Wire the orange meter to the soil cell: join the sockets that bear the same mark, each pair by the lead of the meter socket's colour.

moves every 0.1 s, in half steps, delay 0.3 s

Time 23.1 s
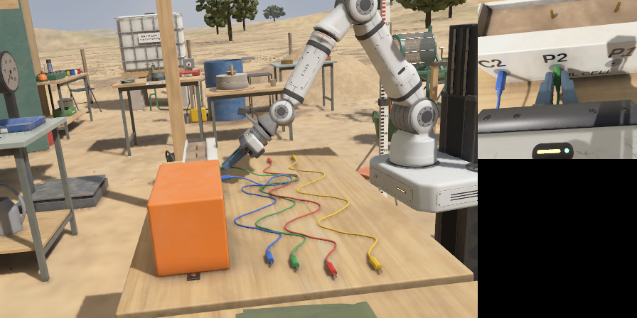C516 R482593563421562494492500600011e586487585

hold
R504498500
hold
hold
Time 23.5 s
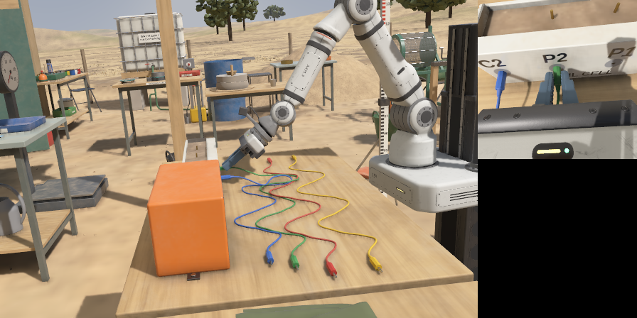C516 R482593563420560494492500600011e586487585

R504498500500498500522
hold
hold
R502498500
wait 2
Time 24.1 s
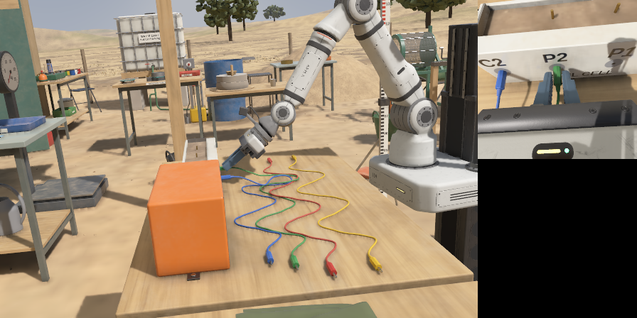C516 R482593563420560493491500600024e586486585

R506490500
R518474502500502502500
R526458503496508506500
R530450507490522510500
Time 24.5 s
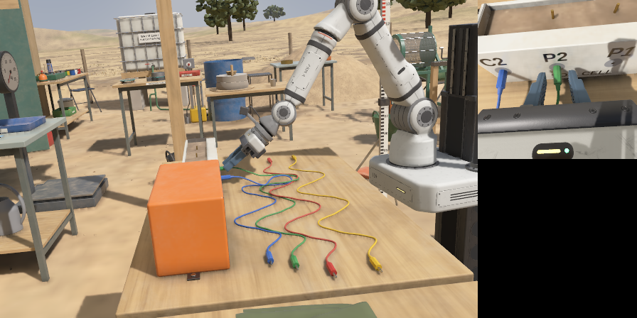C516 R482592563420560493491500600033e587486585

R532452511488532514500
R536454517488536514500
R538458525488538514500
R539464533490540512500
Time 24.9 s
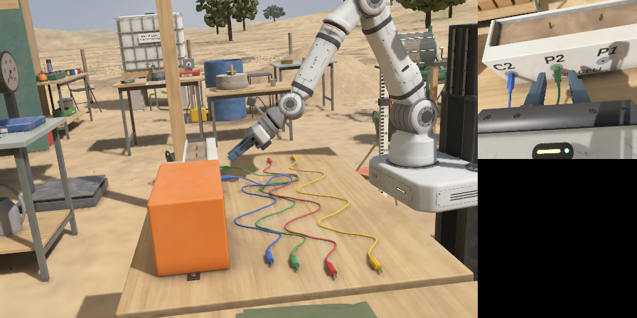C516 R488583564416555500504505600033e595482586

R541476539492540508500
R541484541494540506500
R539494545496542502500
R539504545498542500500
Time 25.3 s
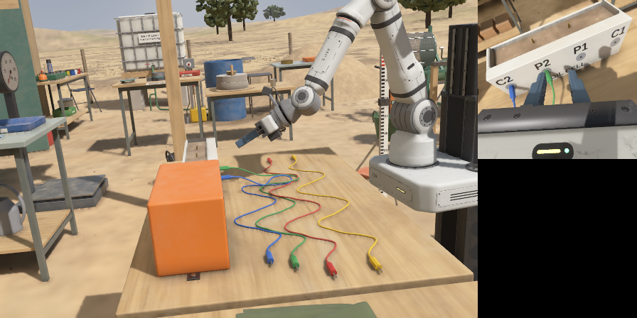C516 R496576570415549519529514595033e603479586

R539512543498542498500
R539518541500542496500
R537522539500542492500
R533524537500542490500
